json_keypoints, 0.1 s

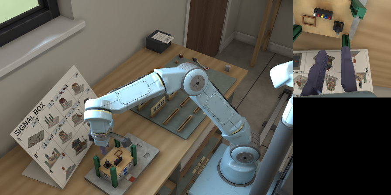R 442 401 185, 0 0 -100, -43 90 0, 23. Base. Camera -74 863 1062, 43 -60 -68, -82 -58 0
{"arm": {"points": [442.0, 401.0, 305.2, 451.5, 381.8, 185.1, 432.8, 421.1, 185.3]}, "base": [0.0, 0.0, 0.000]}

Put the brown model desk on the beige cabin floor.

{"arm": {"points": [442.0, 400.9, 308.7, 451.5, 381.8, 188.6, 432.8, 421.1, 188.8]}}
